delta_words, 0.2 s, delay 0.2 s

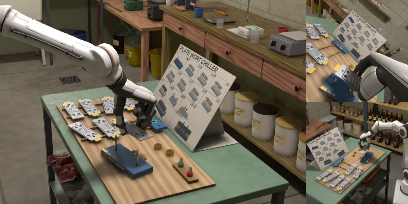R -50 664 1318, -2 100 0, 78 1 63, 45, tips 21 34 176, 33 100 178, 9 100 178, -14 61 79, -31 59 72. Base. Camera 806, 1 40 92, 100 -3 0

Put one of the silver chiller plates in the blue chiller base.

R left 18 down 24 near 14 cw 1 close 14t503531491i498484496m499484495r500500500l501500500 B500500500
